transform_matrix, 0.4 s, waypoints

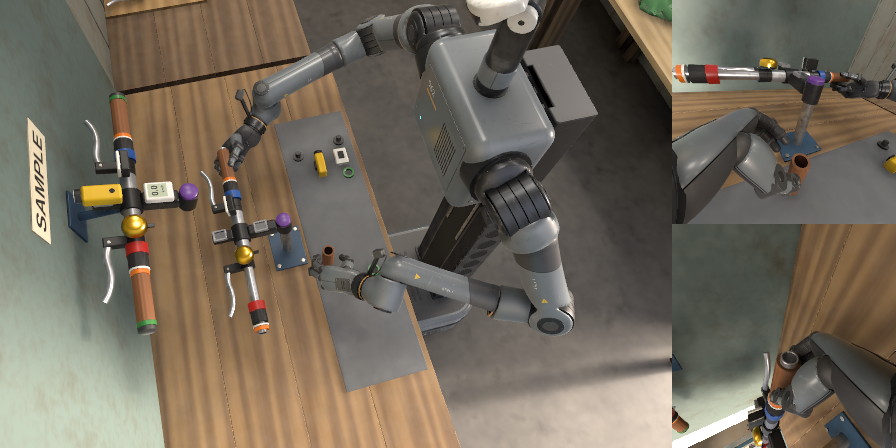R 589 -200 1019, 31 90 30, 71 -1 -70, 22, tips 17 27 123, 25 66 124, 6 66 124, -14 43 56. L 380 103 961, -7 -70 -71, -99 10 0, 44, tips 17 -16 123, 26 -77 124, 6 -77 124, -13 -40 67. Base. Camera 521 539 2210, -13 -39 -91, -97 25 3
right matrix: 0.630 0.712 0.310 0.589 -0.432 -0.010 0.902 -0.200 0.645 -0.702 0.301 1.019; gripper: 0.022; thumb: 0.017 0.027 0.123; index: 0.025 0.066 0.124; middle: 0.006 0.066 0.124; ring: -0.014 0.043 0.056
left matrix: -0.076 -0.995 -0.071 0.380 -0.708 0.104 -0.699 0.103 0.702 -0.003 -0.712 0.961; gripper: 0.044; thumb: 0.017 -0.016 0.123; index: 0.026 -0.077 0.124; middle: 0.006 -0.077 0.124; ring: -0.013 -0.040 0.067
base: 0.000 0.000 0.000

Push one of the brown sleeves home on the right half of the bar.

right matrix: 0.632 0.712 0.307 0.589 -0.434 -0.002 0.901 -0.188 0.642 -0.703 0.308 1.020; gripper: 0.007; thumb: 0.027 0.078 0.093; index: 0.023 0.039 0.113; middle: 0.006 0.040 0.111
left matrix: -0.076 -0.995 -0.071 0.380 -0.707 0.104 -0.699 0.103 0.703 -0.003 -0.711 0.961; thumb: 0.017 -0.017 0.123; index: 0.026 -0.078 0.124
base: 0.000 0.000 -0.002
